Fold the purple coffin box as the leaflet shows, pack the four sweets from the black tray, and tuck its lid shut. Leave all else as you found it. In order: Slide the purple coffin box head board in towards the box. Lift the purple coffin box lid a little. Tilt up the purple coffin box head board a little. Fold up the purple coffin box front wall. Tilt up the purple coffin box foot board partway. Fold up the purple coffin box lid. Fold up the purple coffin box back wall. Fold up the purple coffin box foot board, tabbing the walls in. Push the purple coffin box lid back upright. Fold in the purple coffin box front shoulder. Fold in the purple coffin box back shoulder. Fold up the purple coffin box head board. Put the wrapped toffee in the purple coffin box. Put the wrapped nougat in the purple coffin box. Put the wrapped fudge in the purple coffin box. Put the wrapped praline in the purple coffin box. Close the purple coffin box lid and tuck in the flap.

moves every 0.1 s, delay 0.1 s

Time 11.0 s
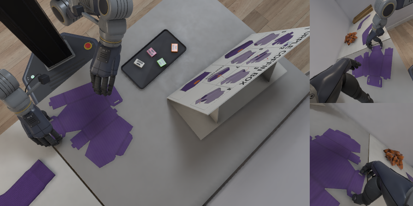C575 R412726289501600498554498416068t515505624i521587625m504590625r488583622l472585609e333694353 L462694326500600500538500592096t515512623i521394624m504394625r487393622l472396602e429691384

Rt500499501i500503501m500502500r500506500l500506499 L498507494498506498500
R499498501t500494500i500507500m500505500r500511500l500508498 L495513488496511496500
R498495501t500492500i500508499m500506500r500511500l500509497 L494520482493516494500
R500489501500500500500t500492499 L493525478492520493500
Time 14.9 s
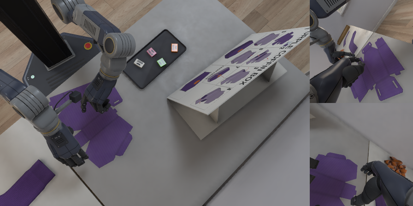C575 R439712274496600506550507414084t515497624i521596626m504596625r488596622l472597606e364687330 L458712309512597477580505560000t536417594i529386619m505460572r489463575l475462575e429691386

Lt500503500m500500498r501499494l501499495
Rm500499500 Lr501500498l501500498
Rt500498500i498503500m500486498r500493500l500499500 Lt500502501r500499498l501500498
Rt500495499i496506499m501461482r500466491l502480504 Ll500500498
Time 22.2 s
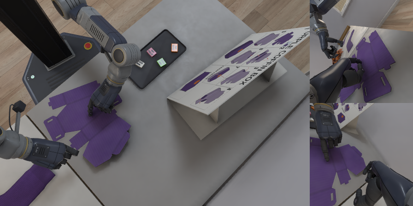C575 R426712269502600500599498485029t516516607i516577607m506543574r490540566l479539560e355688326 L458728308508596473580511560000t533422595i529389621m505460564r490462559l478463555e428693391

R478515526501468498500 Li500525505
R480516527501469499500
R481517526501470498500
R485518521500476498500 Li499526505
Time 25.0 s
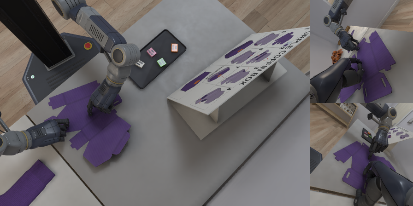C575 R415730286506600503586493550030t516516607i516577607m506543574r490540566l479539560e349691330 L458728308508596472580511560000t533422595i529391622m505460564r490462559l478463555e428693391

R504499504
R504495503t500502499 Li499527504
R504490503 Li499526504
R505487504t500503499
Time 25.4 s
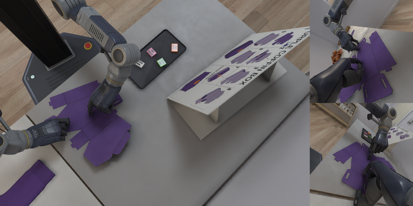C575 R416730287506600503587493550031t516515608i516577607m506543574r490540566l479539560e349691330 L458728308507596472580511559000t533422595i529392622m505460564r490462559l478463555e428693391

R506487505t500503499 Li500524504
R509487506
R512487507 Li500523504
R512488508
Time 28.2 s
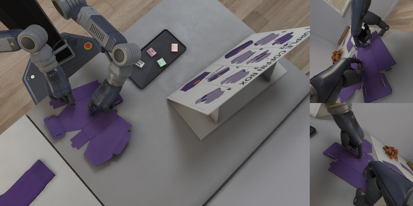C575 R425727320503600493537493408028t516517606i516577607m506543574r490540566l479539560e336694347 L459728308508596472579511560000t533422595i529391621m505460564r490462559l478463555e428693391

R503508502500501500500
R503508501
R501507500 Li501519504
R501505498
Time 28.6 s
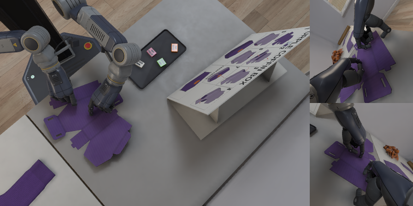C575 R426730321503600493537493407028t516517606i516577607m506543574r490540566l479539560e337694347 L459728309508596472579511560000t533422595i529390622m505460564r490462559l478463555e428693391

R501503495t500499500
R502503493
R502503493
R502503494
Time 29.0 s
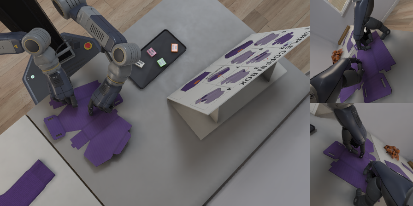C575 R427731319503600494537493407028t516517607i516577607m506543574r490540566l479539560e337694346 L459728309508596472579511560000t533422595i529391621m505460564r490462559l478463555e428693391

R502503494
R501500494t500501500 Li501518505
R501496495
R502491495 Li502518505
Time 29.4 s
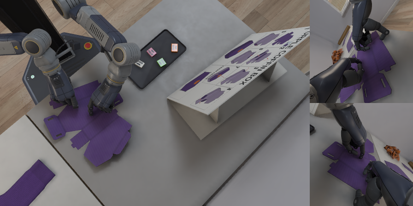C575 R427730318503600494537493407031t516514607i516577607m506543574r490540566l479539560e338694346 L458728309508596472579511560000t533422595i528391621m505460564r490462559l478463555e428693391

R502488495t499503498
R502486492t499504498
R504486490 Li502518504
R505486488t499505497
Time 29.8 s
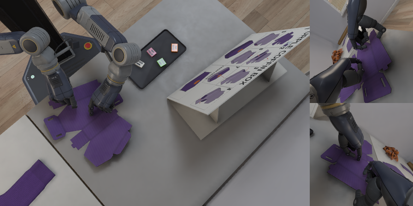C575 R427726317503600494537493407031t516514608i516577607m506543574r490540566l479539560e339694345 L459728309508596472579511560000t533422595i528390622m505460564r490462559l478463555e428693391

R505488486
R503493491 Li503518504
R499499500
R495502510t501501499
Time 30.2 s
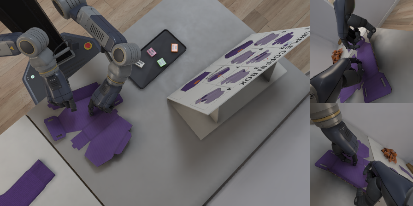C575 R429721314503600494537493407027t515518606i516577607m506543574r490540566l479539560e342694343 L459728308508596472579511560000t533422595i528390621m505460564r490462559l478463555e428693391

R492502516500501500500
R491507513500503500500t501499500
R491514506500504500500t500497501
R491516500500505500500
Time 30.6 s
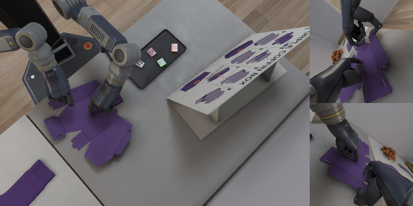C575 R426723319503600493534493406025t516520605i516577607m506543574r490540566l479539560e339694345 L459728308508596472579511560000t533422595i528390621m505460564r490462559l478463555e428693391

R492514497500505500500
R495510497500504500500
R497507498
hold
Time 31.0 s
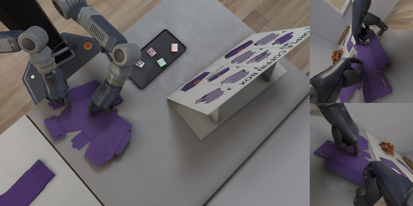C575 R423729318502600493528493404028t516517606i516577607m506543574r490540566l479539560e336694347 L459728308508596472579511560000t533422595i529390621m505460564r490462559l478463555e428693391

R500501500
hold
hold
R500500498
R501500496501500500500
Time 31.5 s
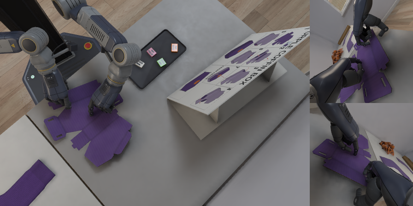C575 R422730318502600493528493404028t516517607i516577607m506543574r490540566l479539560e336694348 L459728308508596472579511560000t533422595i529390621m505460564r490462559l478463555e428693391

R502499493503500501500
R503498490504499501500
R504496490506500502500
R503494491510501503500 Li503519504
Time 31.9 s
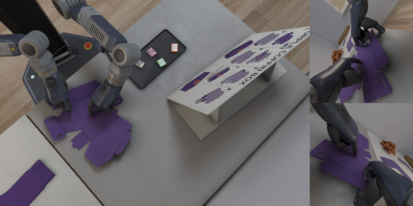C575 R423729315501600497528497404028t516517607i516577607m506543574r490540566l479539560e337694347 L459728308508596472579511560000t533422595i529390621m505460564r490462559l478463555e428693391

R503493491513501504500
R504493490516501504500
R504495489518501505500
R504497489518501505500
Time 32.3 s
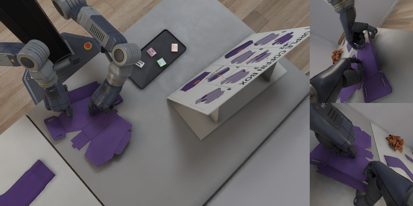C575 R424727313497599513527513405029t516517607i516577607m506543574r490540566l479539560e344693341 L459728308508596472579511560000t533422595i529390621m505460564r490462559l478463555e428693391

R504499489515501504500 Li503518505
R504501490512501503500e513494482
R502504493507501502500
R501507496503501501500
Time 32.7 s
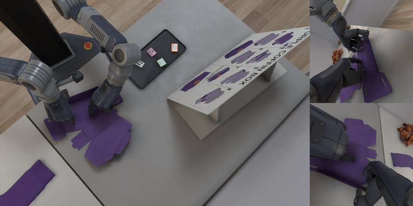C575 R426726309491593536524538410029t516516607i516577607m506543574r490540566l479539560e352691333 L459728308508596472579511560000t533422595i529390621m505460564r490462559l478463555e428692391

R501508499
R500507499
R500508500i500503501 Li503519504
hold
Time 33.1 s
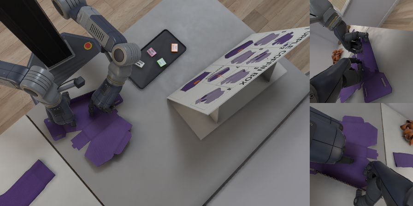C575 R426727307491591540522541412028t516516607i516574606m506543574r490540566l479539560e353691332 L459728308508596472579511560000t533422595i529390622m505460564r490462559l478463555e428692391

R500508501i499505502
Ri499506502
Ri499507503 Li503518504
Ri499508503
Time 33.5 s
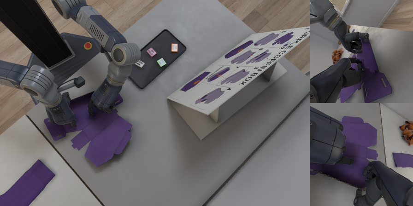C575 R426728307491592539522540411027t516516607i517573606m506543574r490540566l479539560e352691332 L459728308508596472579511560000t533422595i529391622m505460564r490462559l478463555e428692391

hold
Ri499509502 L500510504
Ri499509502 L500507503
Ri499510502 L500500503504501496500i503517504
Ri498511503 L500493503504501497500
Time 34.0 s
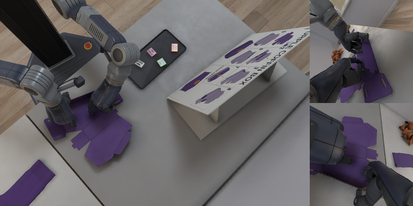C575 R426728307491592539522540411027t516516607i516574607m506543574r490540566l479539560e352691332 L458728308509596473579510561000t533422595i529391622m505460564r490462559l478463555e428692391

L502487505505502499500
Ri498512502 L505483508507503502500i500506501
Ri498512502 L509485515511505507500i498488498
Ri498512502 L513490522514507510500i497485496
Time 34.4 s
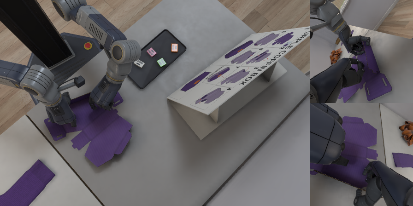C575 R427728307491592539522540411028t516516607i516575607m506543574r490540566l479539560e352691332 L459722311507598479580507559000t533422595i532408626m505460564r490462559l478463555e430692388

Ri498512502 L511498518512506508500i498485496e511492478
L506505510507503505500
L501505504
Ri498513503
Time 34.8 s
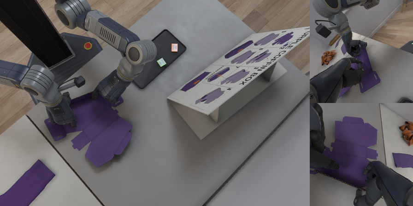C575 R427728307491592539523540411028t516517607i516575607m506543574r490540566l479539560e352691332 L463721319495600495584507554000t533422595i529392622m505460564r490462559l478463555e434689379

L500500500501501500500
hold
Ri498513503 L500500499500500500500
hold
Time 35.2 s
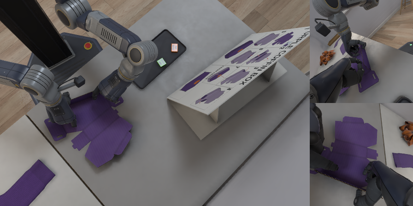C575 R427727307491592539523540411028t516516607i516576607m506543574r490540566l479539560e352691332 L463722320494600496584507553000t533422595i529391621m505460564r490462558l478463555e435689379

Ri498514503 Lt499507508i497500501
Lt497527523i493501502m500499503r500500501
Lt490561532i491503502m501498507r500500502l501499501
Lt486572523i492504502m501499507r500499505l501500501
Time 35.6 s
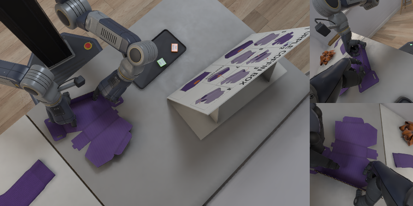C575 R427727307491592539523540411028t516517607i516576607m506543574r490540566l479539560e352691332 L463721319494600496584507553000t532436609i525390623m505459566r490462559l478463555e434689379

Ri498515503 Lt486561508i492503501m501499506l501499504
Lt490539496m500498504
hold
Lr500499501
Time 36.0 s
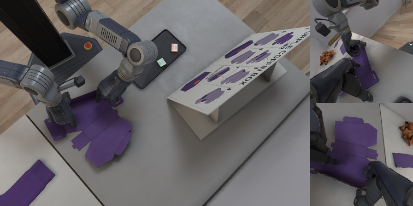C575 R427727307491592539523540411028t516517607i516576607m506543574r490540566l479539560e352691332 L463722320494600496584507553065t516507625i515395624m506457573r490461563l479462558e434689379

Ri498515503 Lr500499501l500499501
Ri498516503 Lr500499501
Lt500501500r500499502
Rt501500500
hold
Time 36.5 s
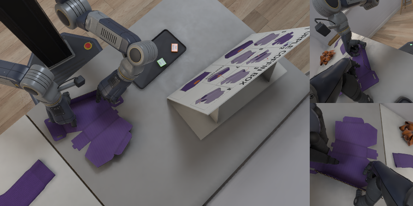C575 R427727307491592539523540411028t516517607i516576607m506543574r490540566l479539560e352691332 L463721320494600496584507553071t515512623i515396624m506457574r490460565l478461559e434689379

Ri498516503
hold
hold
Ri498517503
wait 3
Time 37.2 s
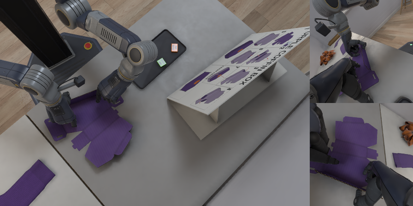C575 R427727307491592539523540411029t516516607i516577607m506543574r490540566l479539560e352691332 L463721320494600496584507553071t515512623i515396624m506457574r490460566l478461559e434689379

Rt500501500i498517504
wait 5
Rt500500499
L501503500t500490501i500506501
L501510500t500484501i500512501
L501516500501500500500t500485499i500512500
L500515500t500489494i500507499
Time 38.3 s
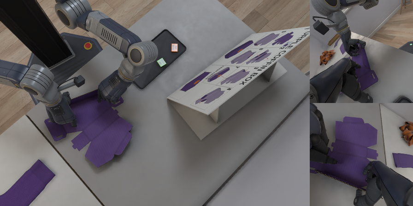C575 R427727307491592539523540411029t516517607i516577608m506543574r490540566l479539560e352691332 L463723320494600496584507553059t515504624i515403626m506457574r490460566l478461559e434689380

L500511500t500489487i500508489
Lt501487484i501512482
Rt500499500 Lt500494491i501511484
Lt500495494i500503493
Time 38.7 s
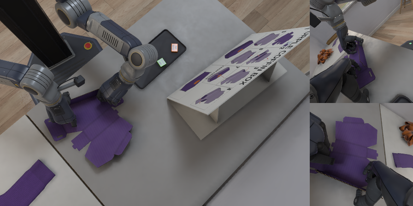C575 R427727307491592539523539411029t516517607i516577608m506543574r490540566l479539560e352691332 L463728320494600497584506553036t516488613i515418617m506457574r490460566l478461559e434689380

L500502499t499499499i499499501
L500505499t500494498i500503501m500500498r500500498l501500499
L500507500t500500501i500501499m500500501r499500500l501500500
L500507500t501496500i501505498m500500499r500500499l500500499
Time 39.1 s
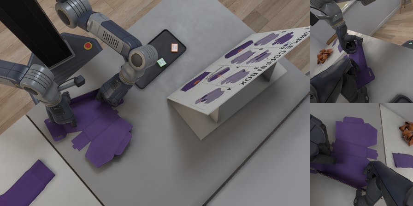C575 R427727307491592539523540411029t516516607i516577608m506543574r490540566l479539560e352691332 L463729320494600496584507553030t515484608i515421610m506457574r490460566l479461559e434689380

L499506499t500492499i501508497m500500497r500500497l500500498
Rt500501499 L497505497t501489498i502511497
L494504496t500502500i500497500m500500502r500500502l500500501
L493504496t500506500r500500502
